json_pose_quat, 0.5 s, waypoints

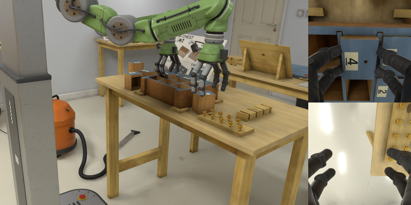R 324 -512 173, 0 0 -100, 100 5 0, 86, tips 19 -51 147, 18 51 146, -18 51 147, -18 -51 147. L 543 -53 106, 0 0 -100, 100 -1 0, 49, tips 18 32 146, 18 -33 146, -18 -33 146, -18 32 146. Base. Camera -399 -1126 435, 59 74 -32, 79 -62 4
{"right": {"position": [0.324, -0.512, 0.173], "rotation": [0.001, -0.690, -0.724, -0.002], "gripper": 0.086, "thumb": [0.019, -0.051, 0.147], "index": [0.018, 0.051, 0.146], "middle": [-0.018, 0.051, 0.147], "ring": [-0.018, -0.051, 0.147]}, "left": {"position": [0.543, -0.053, 0.106], "rotation": [0.001, 0.709, 0.705, 0.000], "gripper": 0.049, "thumb": [0.018, 0.032, 0.146], "index": [0.018, -0.033, 0.146], "middle": [-0.018, -0.033, 0.146], "ring": [-0.018, 0.032, 0.146]}, "base": [0.000, 0.000, 0.000]}

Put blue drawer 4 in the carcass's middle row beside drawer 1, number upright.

{"right": {"position": [0.376, -0.463, 0.167], "rotation": [0.000, -0.643, -0.766, -0.004], "gripper": 0.072, "thumb": [0.019, -0.046, 0.147], "index": [0.018, 0.042, 0.146], "middle": [-0.018, 0.042, 0.147], "ring": [-0.018, -0.042, 0.147]}, "left": {"position": [0.544, -0.053, 0.107], "gripper": 0.056, "thumb": [0.018, 0.036, 0.146], "index": [0.018, -0.037, 0.147], "middle": [-0.018, -0.037, 0.147], "ring": [-0.018, 0.035, 0.146]}}
